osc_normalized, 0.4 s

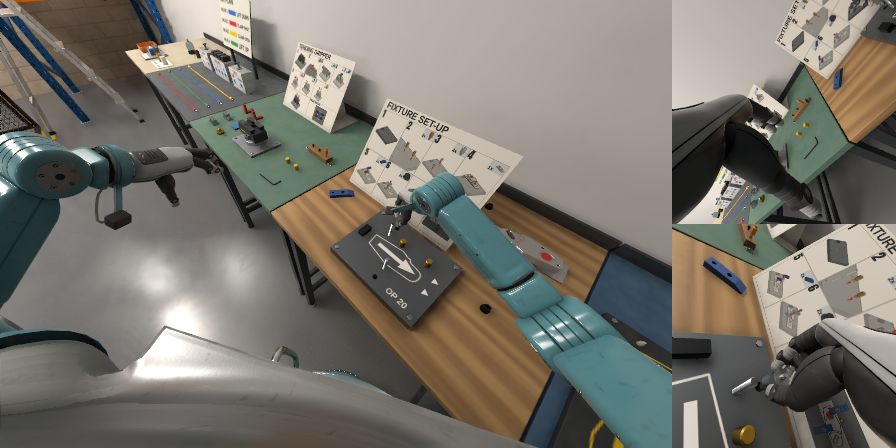R 566 -55 78, 0 0 -100, 98 19 0, 16, tips 15 31 124, 24 61 125, 6 62 125. L 399 418 242, 36 18 -91, -85 46 -25, 96, tips 15 12 123, 21 -106 124, 4 -106 125. Base. Camera 112 20 576, 60 16 -78, 26 -97 0

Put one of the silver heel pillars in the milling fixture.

[0.012, 0.003, -0.041, 0.000, 0.000, 0.000, 0.97, 0.000, 0.000, 0.000, 0.000, 0.000, 0.000, 0.000, 0.000, 0.000, 0.000, 0.000, 0.000, 0.000, 0.000, 0.000, -1.00, 0.000, 0.000, 0.000, 0.000, 0.000, 0.000, 0.000, 0.000, 0.000, 0.000, 0.000, 0.000]
